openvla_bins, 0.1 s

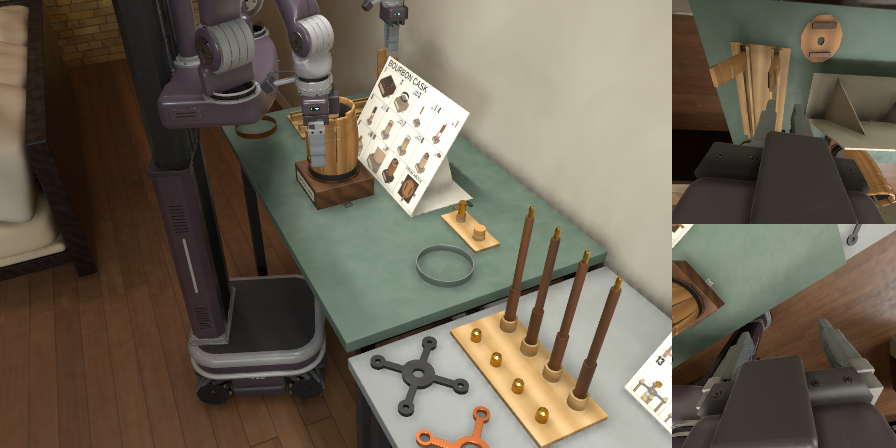R -36 -154 1160, 4 80 60, 4 60 -80, 94. L 172 -557 1802, 2 81 59, 27 56 -78, 24. Base. Camera 1684, -4 -80 -60

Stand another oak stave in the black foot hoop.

128 128 128 128 128 128 255 130 129 136 128 124 126 65 128 128 128
